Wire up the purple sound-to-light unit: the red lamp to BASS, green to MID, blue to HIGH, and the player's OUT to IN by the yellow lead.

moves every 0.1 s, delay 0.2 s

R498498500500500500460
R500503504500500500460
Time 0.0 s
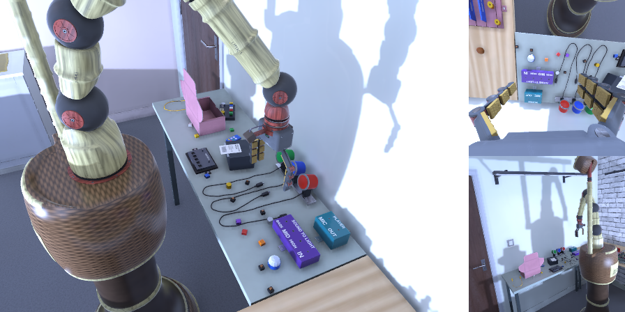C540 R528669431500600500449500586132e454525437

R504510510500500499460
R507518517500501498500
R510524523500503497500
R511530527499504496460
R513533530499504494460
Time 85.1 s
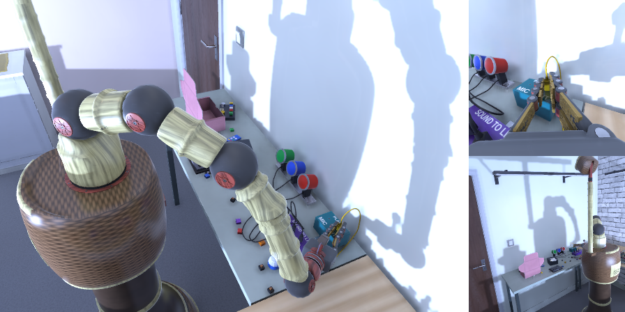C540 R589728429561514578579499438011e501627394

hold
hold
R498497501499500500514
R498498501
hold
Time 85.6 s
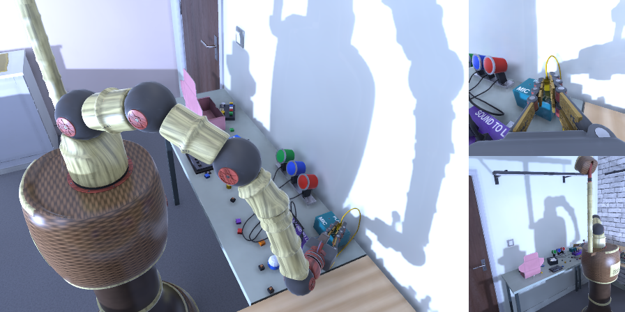C540 R589728430561516577578499438011e501623394

hold
hold
hold
hold
hold
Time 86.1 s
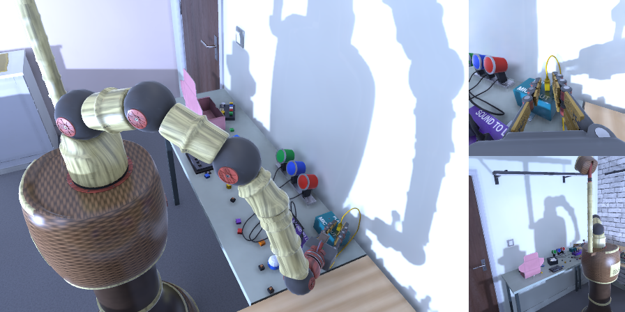C540 R589728430561516577578499438026e501623394

hold
R499498500
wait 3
R493494494
R488488487
R487477485497500502500
R489470488494499505500
R493470494490498508500
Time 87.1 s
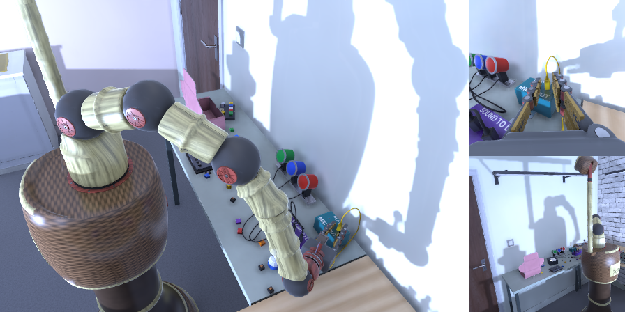C540 R587726427561516577578499438026e500621392

R496476499486498510500
R499478500485498511500
R499479500485498511500
R498481497485498511500
R498483494485498511500
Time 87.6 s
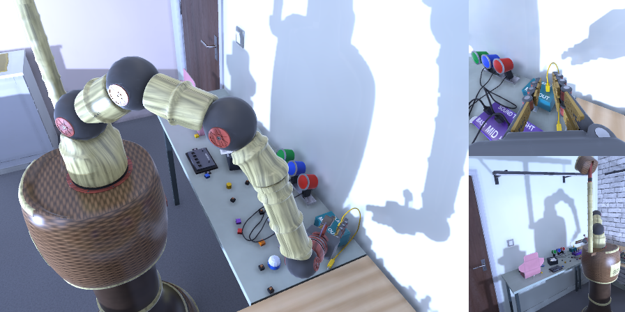C540 R583713423556539573580499439026e497594393

R497487492485497511500
R497492490484497511500
R497498489484498511500
R498502490484498511500
R498505491484498511500
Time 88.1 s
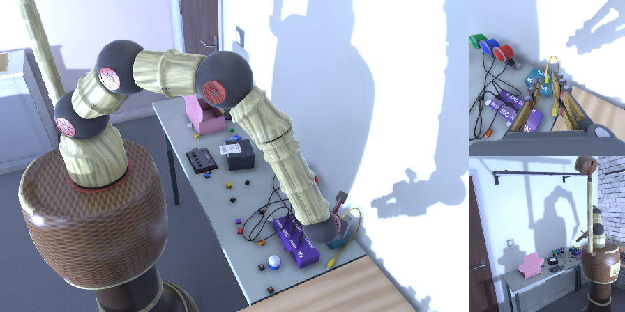C540 R583707419543568560582499443026e494575400

R499507492484498511500
R498509493484499510500
R499509494484499510500
R498510496484498510500
R499511497484498510500
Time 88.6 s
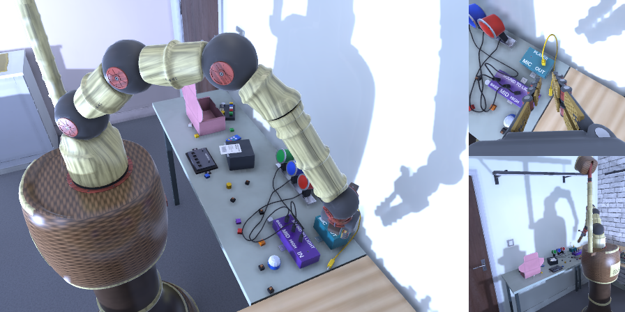C540 R582710414525589539584500445026e497570407

R499512498483498510500
R500513499483498510500
R499514500483498509500
R499514500483499509500
R499517501484499509500
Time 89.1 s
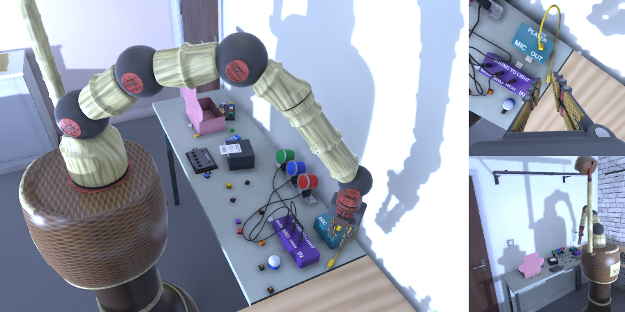C540 R583717412507599512586500449026e503574417

R500520502486498508500
R499524501490499505500
R498525500495500502500
R497520500
R498513500
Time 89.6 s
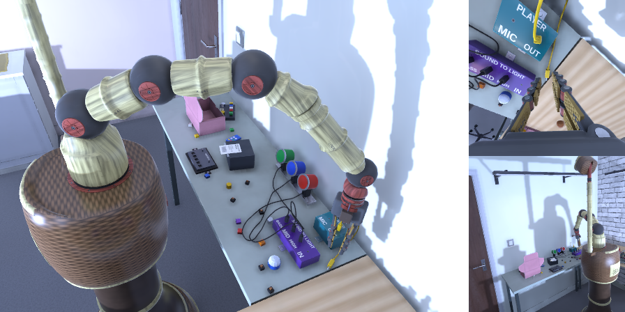C540 R584729412492599486587500451026e510590427

R499505501
hold
hold
hold
hold
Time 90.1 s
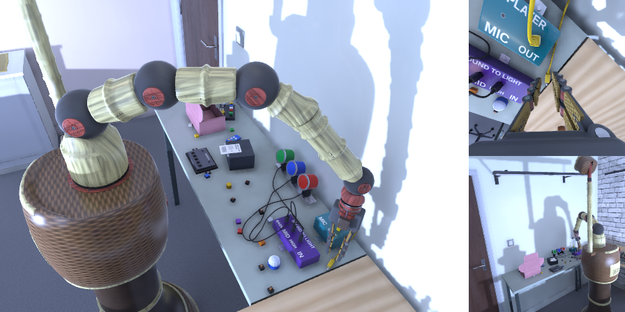C540 R583734412492599486587500451026e511594427

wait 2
R498506499500501500500
R499514499500502500500
R499518499500502500500
R500516499
R499513499499501499500
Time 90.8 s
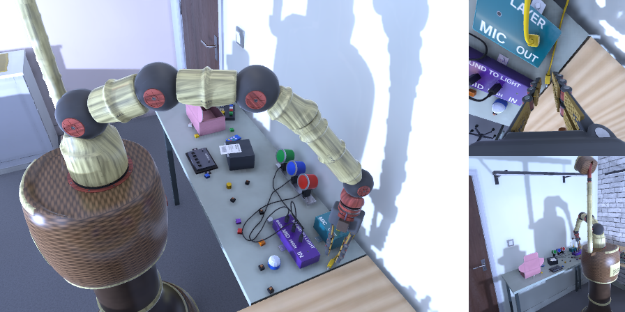C540 R583738412492599486586500449026e512597427

R498510500
R498504501
hold
R497502501501500501475
hold
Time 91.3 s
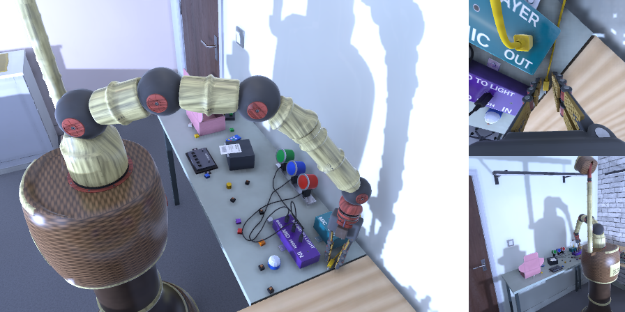C540 R584744411493599485585499448025e513602427

hold
hold
hold
hold
hold
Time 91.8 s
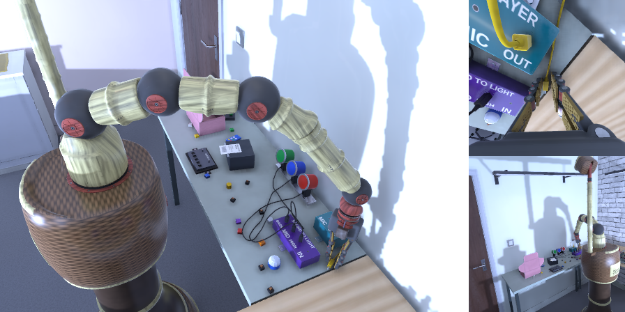C540 R584744411493599486585499448017e513602426

hold
hold
hold
hold
hold
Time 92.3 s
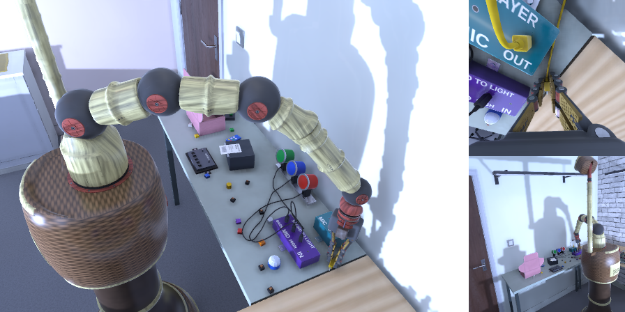C540 R584744411493599486585499448012e513602426

R496491502
R494478502
R491463503500497500500
R484458504501495500500
R482466503506494497500
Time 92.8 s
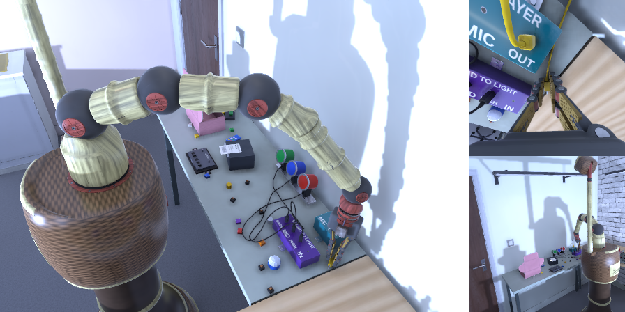C540 R583741412492599486585500448011e512599427

R485478501512495494500
R488488499517497493500
R492491497518498492500
R493493497519498492500
R493493498519498492500
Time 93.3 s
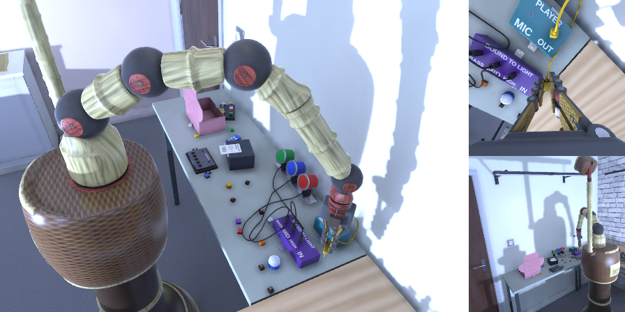C540 R576726413501600500590499456011e505578421

R493493499519498491500
R494493499518498491500
R494493499518498492500
R493494499519498492500
R494494498519498492500
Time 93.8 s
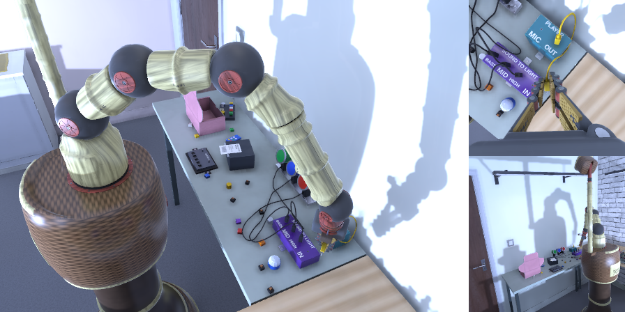C540 R573723412515593532591500459011e499575407

R494494498519498492500
R494495498519498492500
R494495499519498492500
R494495499519499492500
R494496499519499492500
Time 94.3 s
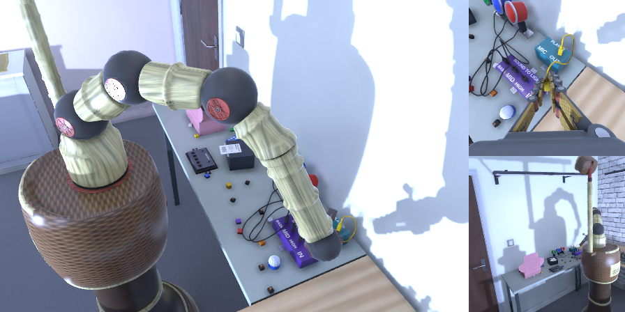C540 R570721411525575561593500462011e496583393

R494496499520499492500
R494495500520499493500
R493496500519499493500
R492496500519499493500
R490494501518500493500
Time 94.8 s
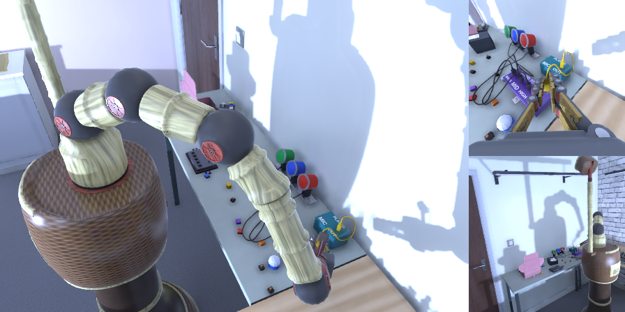C540 R567719410532543585594500465011e495603380

R488495503516500494500
R488505503510500496500
R489517502
R493519501
R497515501
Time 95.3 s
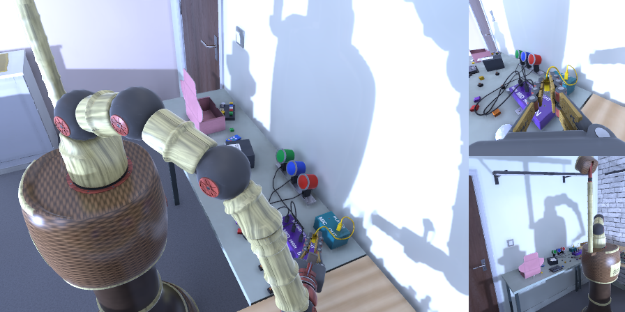C540 R563719411534518592594500465011e494616376

R499507501
hold
hold
hold
R498500500501500499500
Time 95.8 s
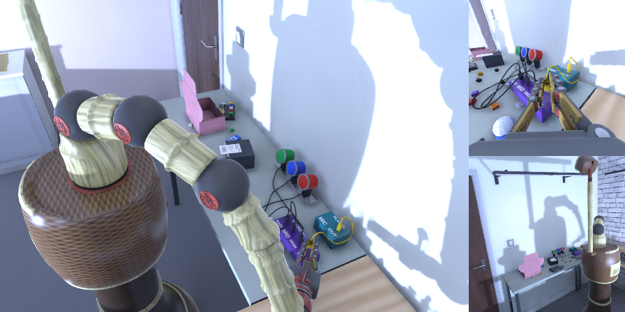C540 R562726411534517592594500465011e494623375

R497502500501500498500
R497503500501500498500
R498502500
hold
hold
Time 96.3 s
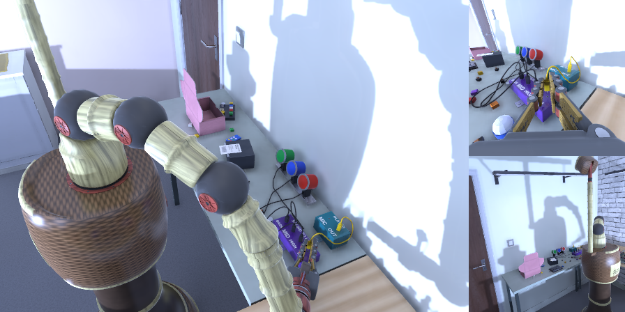C540 R561727411534515593594498465011e493625375

hold
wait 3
R499499501
R499500501
R499502501
R499503501
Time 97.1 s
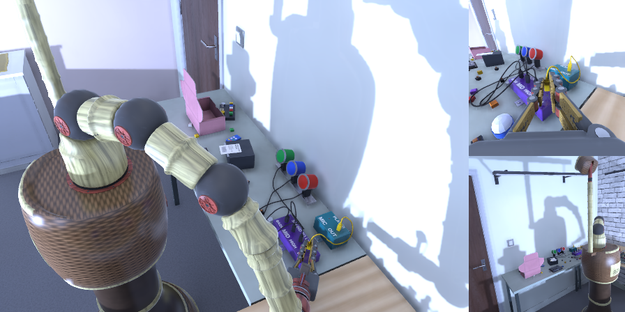C540 R561728411534515593594498465011e493626375

R498504501
R498503500
R499501500
R499501501
hold
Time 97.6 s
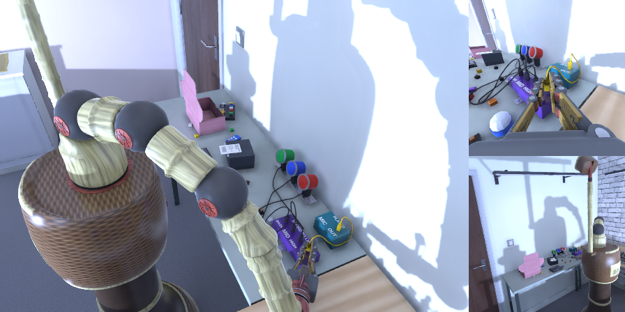C540 R561730411534515593594498465011e493628375

hold
R499504501
R499507501
R499509500
R499509500
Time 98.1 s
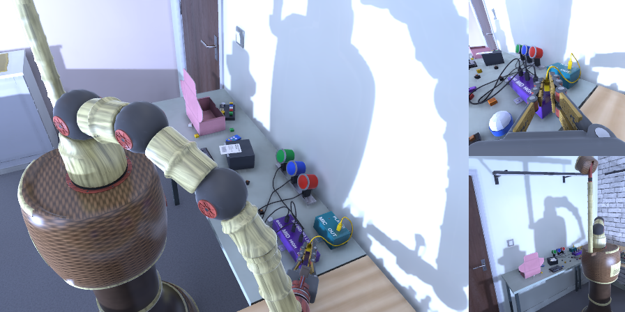C540 R561731411534515593594498466011e493629375

R499512501
R499514501
R499513501
hold
hold
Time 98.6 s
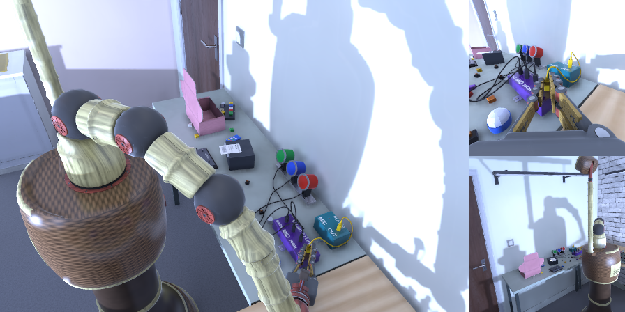C540 R561733410534512593594498466012e493634375

R499504501
R499498501
R499497500
hold
R498497500499501499500
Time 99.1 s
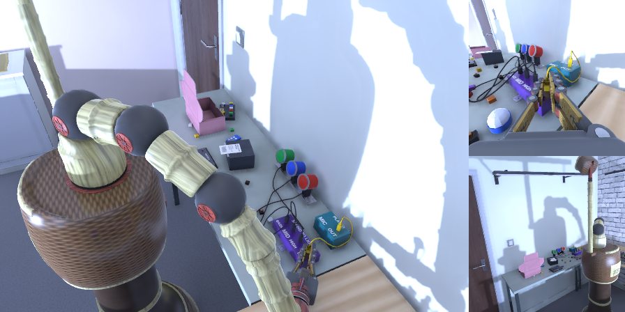C540 R561733411534514593594499466011e493633375

hold
hold
R499498500500500500514
hold
R499499500
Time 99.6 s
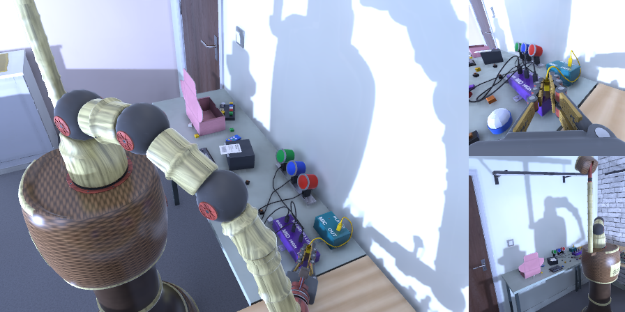C540 R561733411535515593594498465011e493631375

hold
hold
hold
hold
hold
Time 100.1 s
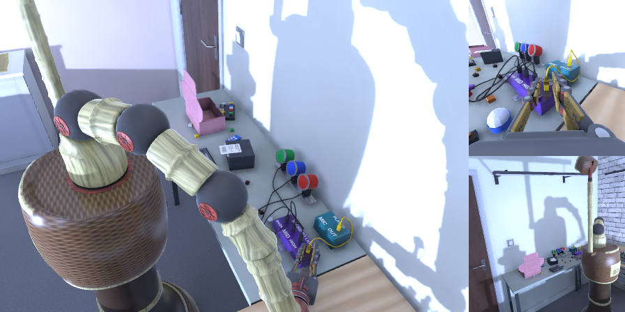C540 R561733410535515593594499465026e493631375

hold
R496493493
R493486485
R491475480
R491465481500500499540
R493455483500500499540
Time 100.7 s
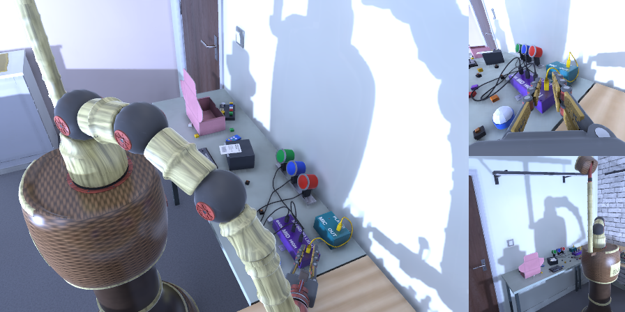C540 R560730406535515592594499465026e492629373

R493451486500499500540
R494451488500499500540
R494455489500499500540
R495462491500499500540
R496470493500499500540
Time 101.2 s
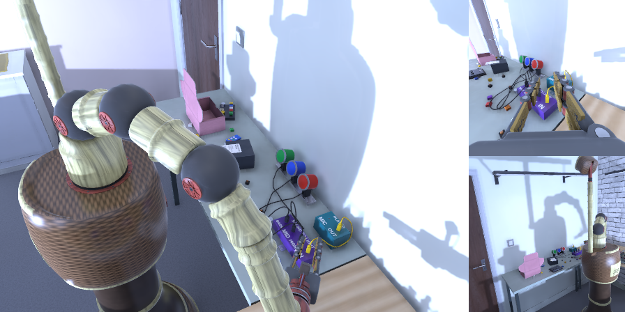C540 R556706398536515592593498464036e488608369

R497478495501499500537
R497484497
R498491499
hold
hold
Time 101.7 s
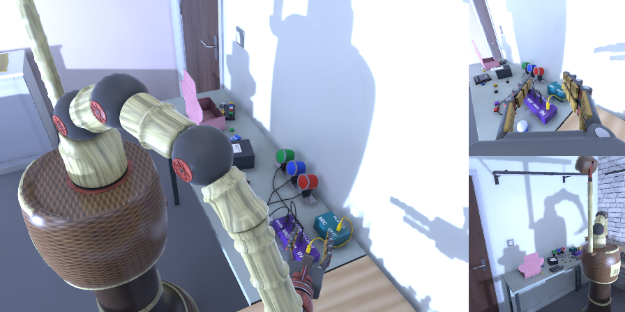C540 R555694395535515593594498465080e485597368

hold
hold
hold
hold
hold
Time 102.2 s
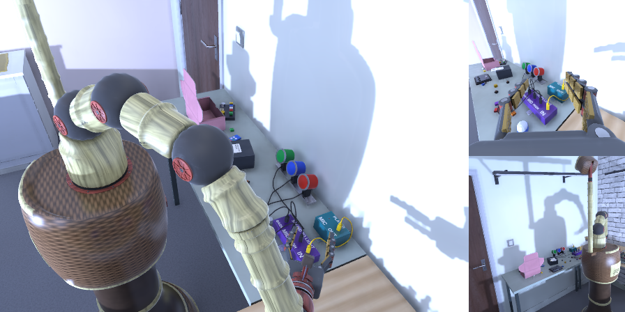C540 R555694395534515593594498465085e485596368

hold
hold
hold
hold
hold
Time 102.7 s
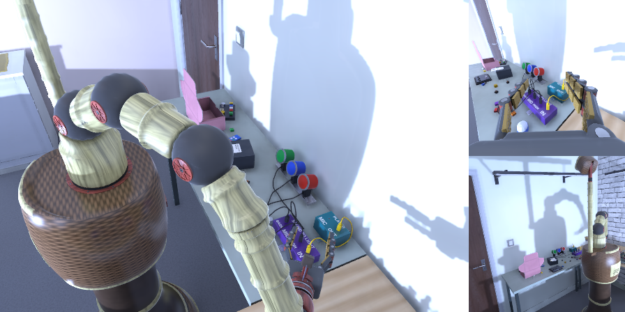C540 R555694395534515593594498465085e485596368

done
